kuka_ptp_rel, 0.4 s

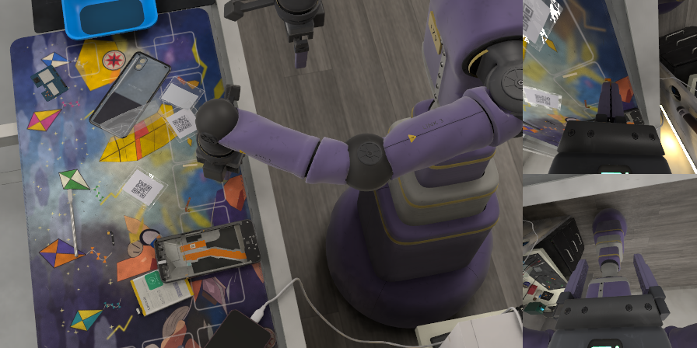R joints 94 23 -64 104 97 -115 82, 325 -41 130, 0 0 -100, 0 -100 0, 68. L joints 92 19 -83 53 84 -94 95, 476 117 28, 0 0 -100, -88 48 0, 1. Torso joints 399. Camera 509 709 1323, -7 -41 -91, -98 19 -1

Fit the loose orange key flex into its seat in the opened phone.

R: PTP_REL {A1 -0.12, A2 0.05, A3 -0.07, A4 0.05, A5 -0.11, A6 0.09, A7 -0.04}
L: PTP_REL {A1 2.22, A2 1.21, A3 -2.76, A4 0.22, A5 1.69, A6 1.68, A7 -31.68}
L: GRIP(4.7)
